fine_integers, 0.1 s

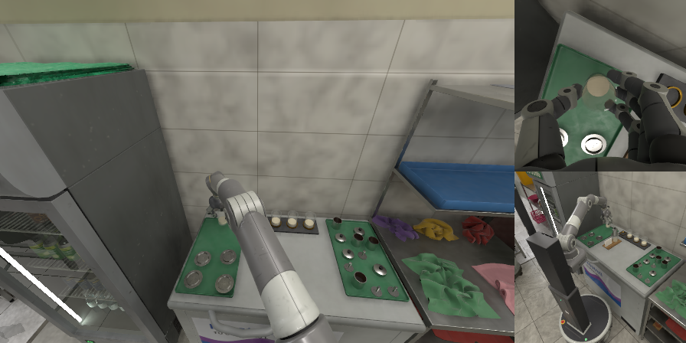R 848 173 114, 25 -1 -97, 7 -100 3, 52, tips 0 -41 176, 30 19 178, 0 34 177, -30 20 178. Base. Camera 28 138 902, 83 -17 -54, -20 -98 0
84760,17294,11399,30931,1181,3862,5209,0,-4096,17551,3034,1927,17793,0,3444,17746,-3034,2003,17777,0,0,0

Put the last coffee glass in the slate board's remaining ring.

84190,12571,11881,31018,3483,3940,3713,0,-2186,17085,3034,768,17395,0,2574,17551,-3034,945,17414,0,0,-2
